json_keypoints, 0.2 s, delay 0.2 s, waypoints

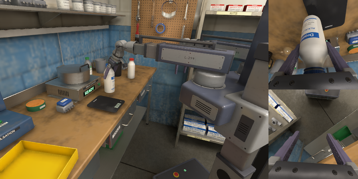R 520 -100 170, 0 0 -100, 0 100 0, 80. L 570 494 194, 38 24 -89, -53 85 0, 71. Camera -390 780 558, 81 -41 -42, -43 -90 4
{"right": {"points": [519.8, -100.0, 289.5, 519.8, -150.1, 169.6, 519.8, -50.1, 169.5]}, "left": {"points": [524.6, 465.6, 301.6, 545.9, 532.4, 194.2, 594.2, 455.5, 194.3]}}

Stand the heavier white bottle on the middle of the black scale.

{"right": {"points": [519.6, -100.6, 289.4, 519.6, -150.7, 169.5, 519.6, -50.7, 169.4]}, "left": {"points": [483.8, 508.2, 302.6, 501.3, 573.4, 195.1, 551.6, 507.7, 195.3]}}
